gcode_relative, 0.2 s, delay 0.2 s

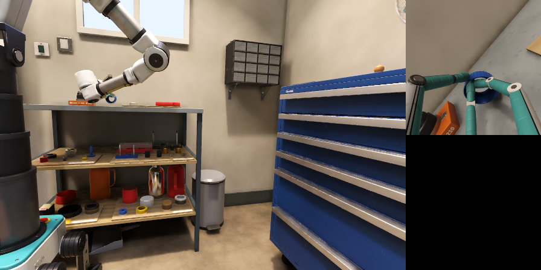R 568 -199 918, 98 -12 -16, -18 -21 -96, 4, tips 0 -14 198, -5 6 198, -3 -4 198. Base. Camera -746 -520 849, 98 -18 -13, -18 -98 3

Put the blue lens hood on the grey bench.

G91 G1 X-9.1 Y-5.0 Z-3.1 A-0.5 B-0.9 C-3.6 S11.3
